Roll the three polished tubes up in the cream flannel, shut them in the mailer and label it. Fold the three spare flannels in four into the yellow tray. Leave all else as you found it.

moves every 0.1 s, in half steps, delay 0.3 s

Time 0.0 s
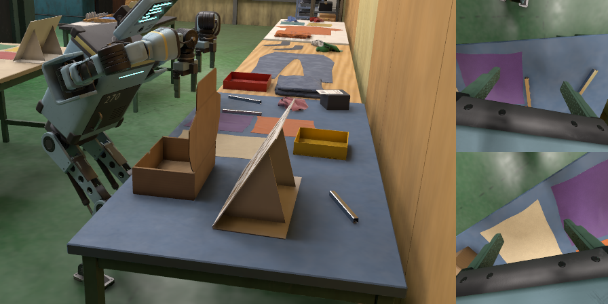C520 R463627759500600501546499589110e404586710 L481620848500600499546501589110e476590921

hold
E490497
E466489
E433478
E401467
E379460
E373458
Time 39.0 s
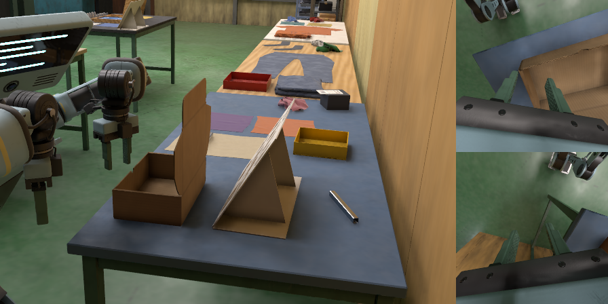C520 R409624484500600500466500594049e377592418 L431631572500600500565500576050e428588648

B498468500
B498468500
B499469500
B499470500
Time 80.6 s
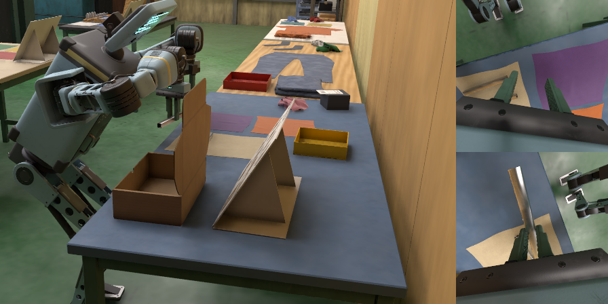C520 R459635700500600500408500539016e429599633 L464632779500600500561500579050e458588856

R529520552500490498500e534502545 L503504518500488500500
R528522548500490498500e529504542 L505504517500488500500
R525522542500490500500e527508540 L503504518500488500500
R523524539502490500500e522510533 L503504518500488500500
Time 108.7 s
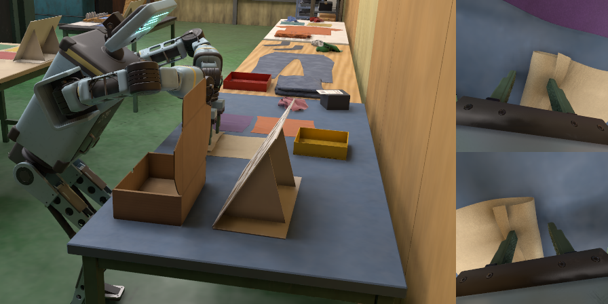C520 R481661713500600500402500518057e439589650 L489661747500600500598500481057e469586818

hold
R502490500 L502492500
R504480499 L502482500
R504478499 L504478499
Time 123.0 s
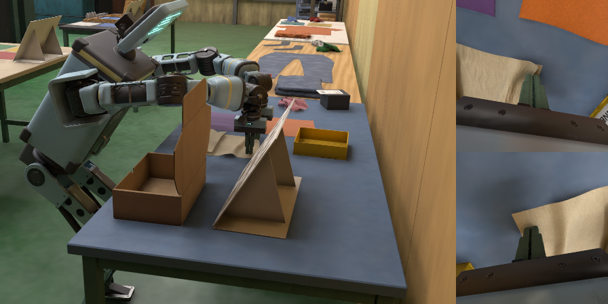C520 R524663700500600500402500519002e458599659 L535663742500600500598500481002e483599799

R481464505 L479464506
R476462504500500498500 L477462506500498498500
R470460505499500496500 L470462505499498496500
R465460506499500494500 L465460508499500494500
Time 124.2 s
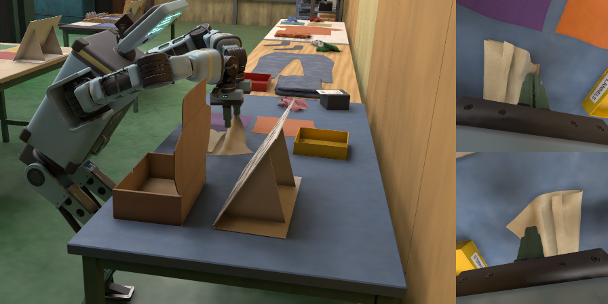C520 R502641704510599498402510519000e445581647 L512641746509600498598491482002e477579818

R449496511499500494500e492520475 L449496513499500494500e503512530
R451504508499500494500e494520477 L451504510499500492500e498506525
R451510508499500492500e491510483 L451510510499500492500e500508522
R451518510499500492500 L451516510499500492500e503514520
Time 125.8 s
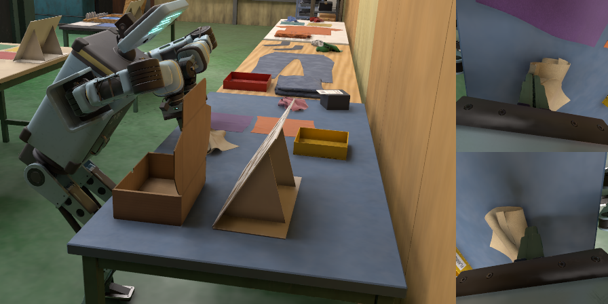C520 R467657710532595494407532517000e442585639 L477657753531595494593468482002e478584828

hold
L498500500
hold
hold
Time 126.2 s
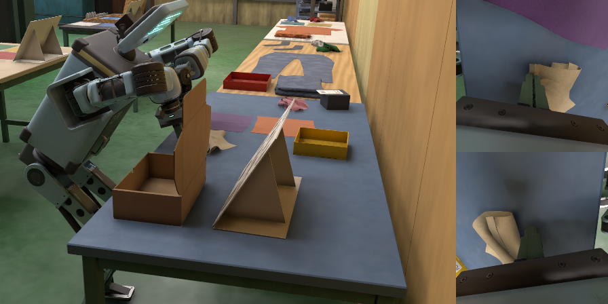C520 R466662711533594494408534517000e444588640 L476662753533594494593466483002e479585826

R508486499501500504510
R514472500501500506513
R520468501501500508500
R522472500502500510507
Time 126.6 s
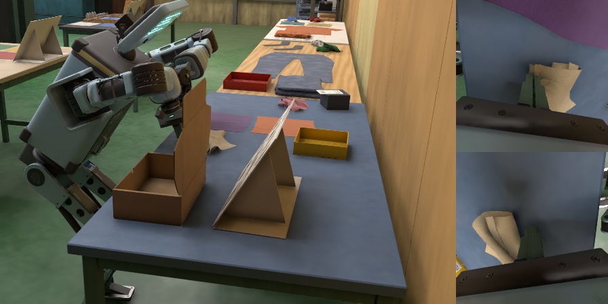C520 R466661711532595494407533517000e443587640 L476662753533594494593466483002e479585826

R526480500502500510500
R531486501501500508503
R540490507502500510500
R547494512502500512504
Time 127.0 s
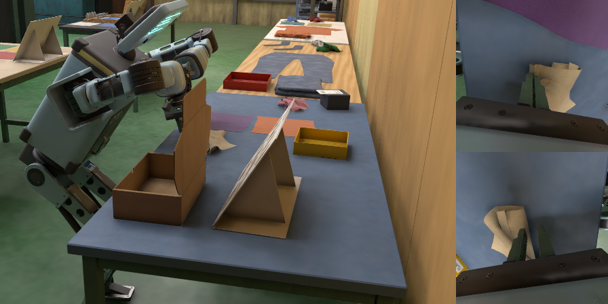C520 R471654711525597495405526518020e442586639 L476662753533594494593466483002e479585826

R558498521502500512500e526504532
R565498527502500512504
R568498529502500510500
R568498529502500510503
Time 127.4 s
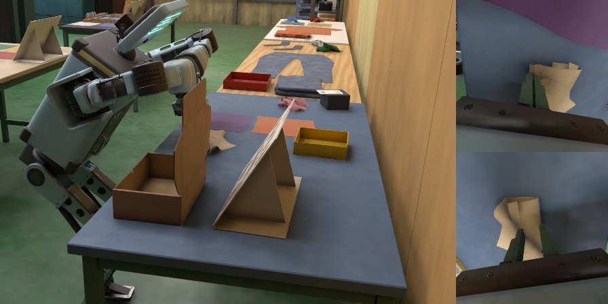C520 R481653713517598497403517518027e446587643 L476662753533594494593466483002e479585826

R561498524502500512500
R550500520502500512500
R541504513501500508500
R534508508503502504500e512508522
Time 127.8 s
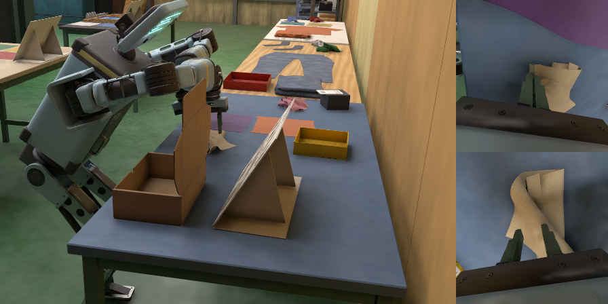C520 R496652720507600498402508518034e453591654 L476662753533594494593466483002e479585826

R530512507502502502500
R527518506500500502500
R521524503501500504500
R516524501501500504500
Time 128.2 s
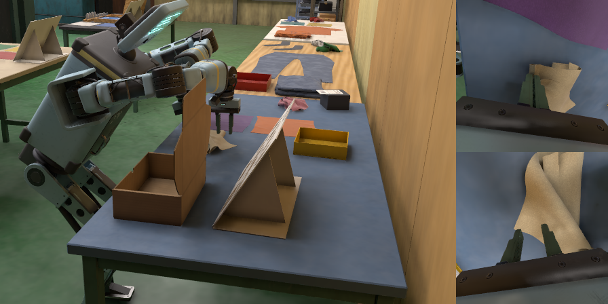C520 R504654722503600500402503519034e457593660 L476662753533594494593466483002e479585826

R508514501
R502506500
hold
hold
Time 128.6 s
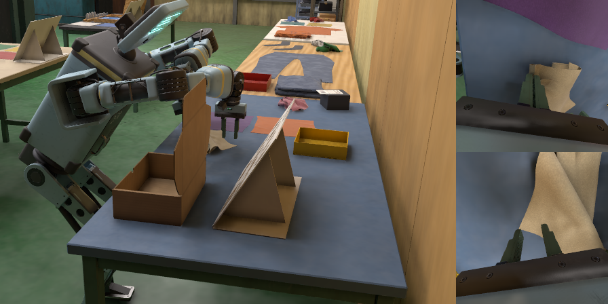C520 R507659723500600500402500519034e459597662 L476662753533594494593466483002e479585826

R498506500500500502500
R498512500
R498516500500500502500
R498514500501500504500
R498512500
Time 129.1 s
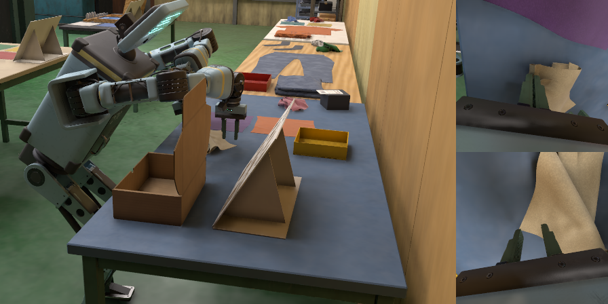C520 R507660723499600500402499519034e459598662 L476662753533594494593466483002e479585826

R498512500500500502500
R498510500500500502500
R500510500
R500508500
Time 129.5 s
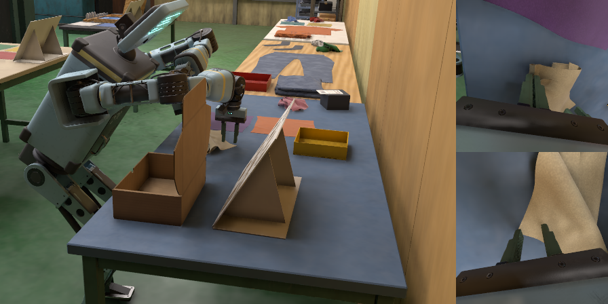C520 R507663723497600501402497519034e460600663 L476662753533594494593466483002e479585826

R500508500
R500508500
R500506500
hold
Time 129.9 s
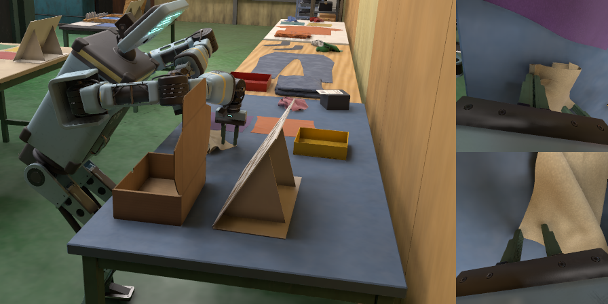C520 R507665723496600501402496519034e460601663 L476662753533594494593466483002e479585826

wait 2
R498504500500500500495
R496504501500500500490
hold
R496504501500500502496
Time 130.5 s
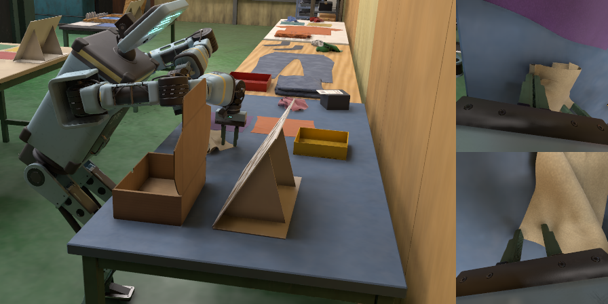C520 R507665723497600501402497519033e460601662 L476662753533594494593466483002e479585826

R494504501
R494504501500500502496e498492500
Re498492500
R494504501500500500495
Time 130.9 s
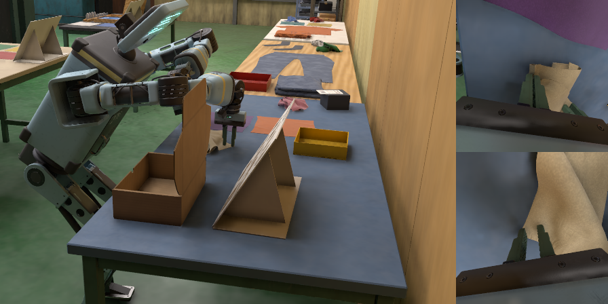C520 R506665723497600501402497519020e460601662 L476662753533594494593466483002e479585826

hold
R496504499500500502497
R496504499
R496504501498500500497
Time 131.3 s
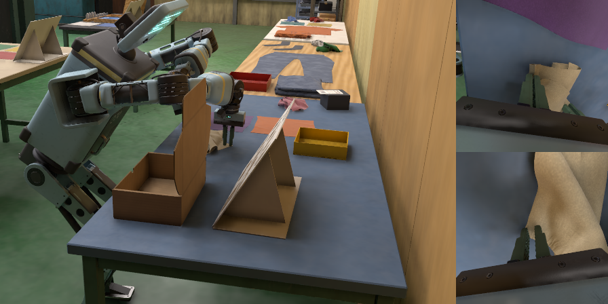C520 R505666723497600501402497519011e459600662 L476662753533594494593466483002e479585826

R494504501
R494504501500500500507
hold
hold
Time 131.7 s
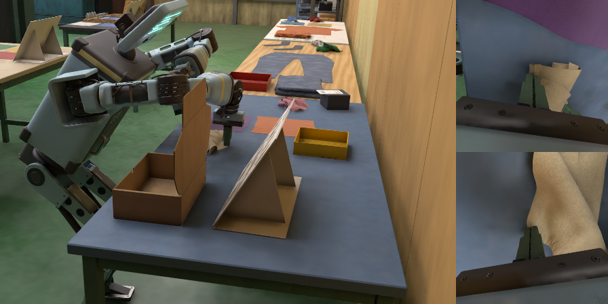C520 R505666723497600501402497519000e459600662 L476662753533594494593466483002e479585826

R500504500500500502497
hold
R500504500500500500506
hold
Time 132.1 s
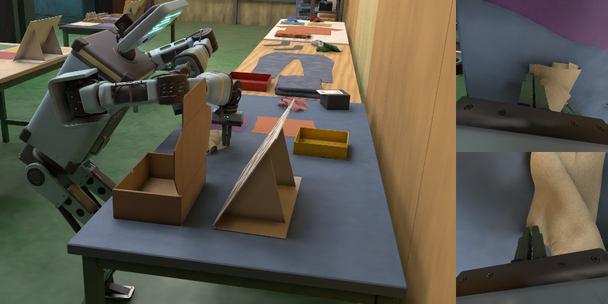C520 R504666723497600501402497519004e459600661 L476662753533594494593466483002e479585826

hold
hold
hold
hold
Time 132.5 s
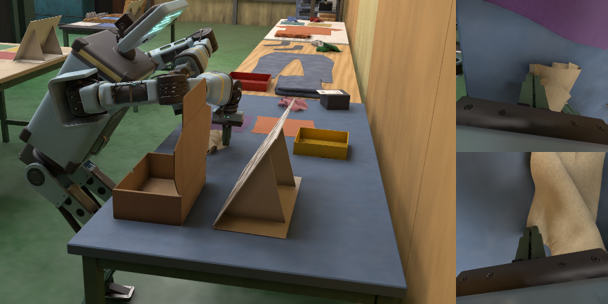C520 R504666723497600501402497519002e459600661 L476662753533594494593466483002e479585826

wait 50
R500496500
R498488500500500498500
R496482499499500496495
R493480497
R493480497500500498500
R493482497499500496500
R493480495497500496500
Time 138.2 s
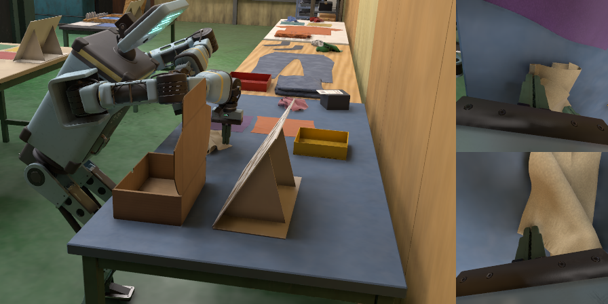C520 R503663723498600501402498519002e458598660 L476662753533594494593466483002e479585826

R491480495499500494500
R487480496499500494500
R485478492499500494500
R484476491499500494500
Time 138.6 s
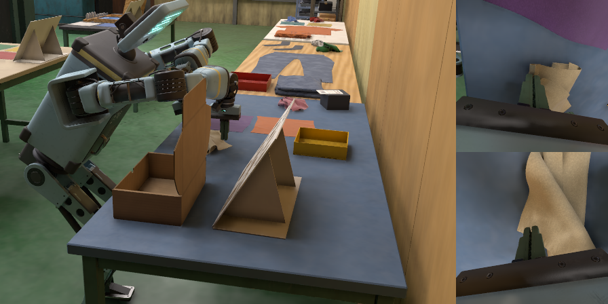C520 R502658722501600500402501519000e457595658 L476662753533594494593466483002e479585826

R485480492499500496500
R489488496500500498500
R496496499
hold
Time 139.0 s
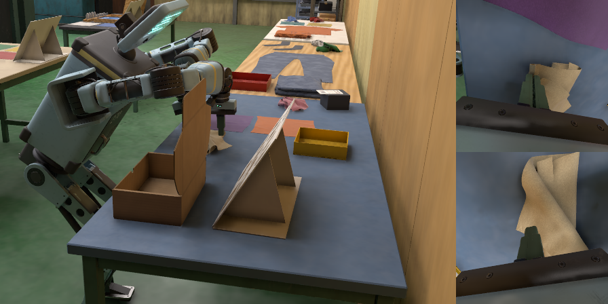C520 R499654721506600499402506519000e455592655 L476662753533594494593466483002e479585826

hold
R504500499500516500510e499490506
R506500501500530500508
R506500501500536502500
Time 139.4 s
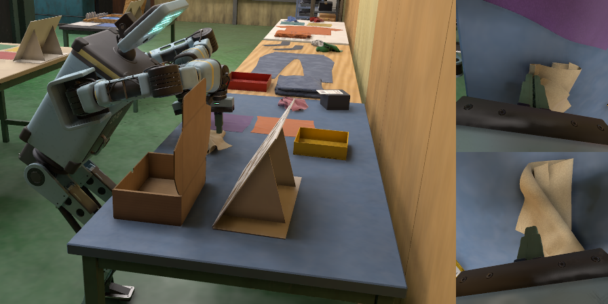C520 R497652720507600499402507519000e454591654 L476662753533594494593466483002e479585826

R506502501502536502504
R508502499502536500500
R508500499502536500507
R506500501502536502500
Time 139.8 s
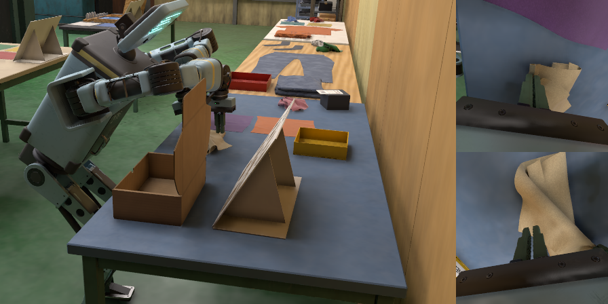C520 R499653720505600498408506540006e454590656 L476662753533594494593466483002e479585826

R504502501500536502503e502492512
R504502501500536502500
R505500503502536500503
R506502501502536500500
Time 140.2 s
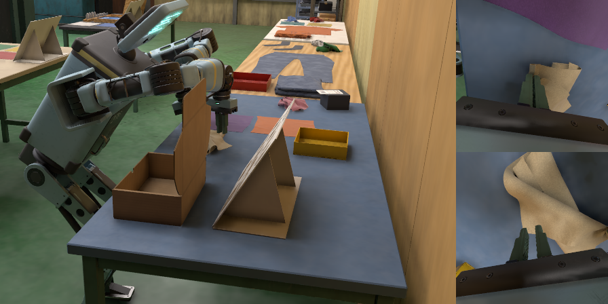C520 R500653720504600498423504564017e455589658 L476662753533594494593466483002e479585826

R506502501502536502504
R504504501502536502500
R502504502502536502503e501494508
R504504501502536502500
